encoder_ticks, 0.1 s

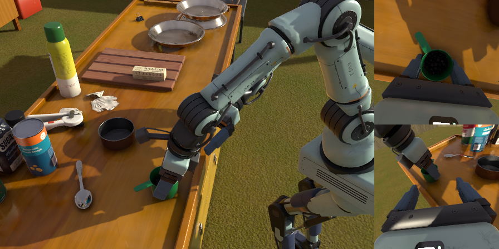R joints -46 69 32 77 106 3 23, 151 513 976, -10 93 -34, 99 10 0, 94. L joints 66 2 -8 103 22 39 133, 113 632 937, 25 23 -94, 68 -73 0, 68. Torso joints 292. Camera -310 893 1531, 60 -47 -65, -61 -79 0
1523,2830,2417,2921,3252,2080,2304,94,2803,2070,1952,3216,2294,2490,3557,68,292

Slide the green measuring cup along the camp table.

1523,2830,2417,2921,3252,2081,2304,94,2786,2044,1964,3257,2271,2466,3592,65,292
